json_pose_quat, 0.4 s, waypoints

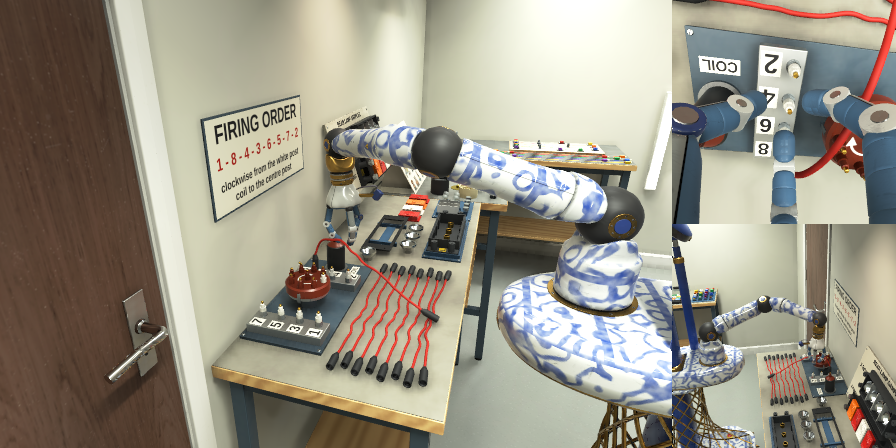R 618 -126 153, -8 3 -100, 39 92 -1, 30, tips 0 -23 147, 20 12 147, -20 12 147. Base. Camera 271 894 623, 32 -87 -37, -94 -34 -3
{"arm": {"position": [0.618, -0.126, 0.153], "rotation": [0.042, -0.197, -0.979, -0.006], "gripper": 0.030, "thumb": [0.000, -0.023, 0.147], "index": [0.020, 0.012, 0.147], "middle": [-0.020, 0.012, 0.147]}, "base": [0.000, 0.000, 0.000]}

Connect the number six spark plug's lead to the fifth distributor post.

{"arm": {"position": [0.548, -0.090, 0.135], "rotation": [0.136, -0.389, -0.909, 0.059], "middle": [-0.020, 0.011, 0.147]}}
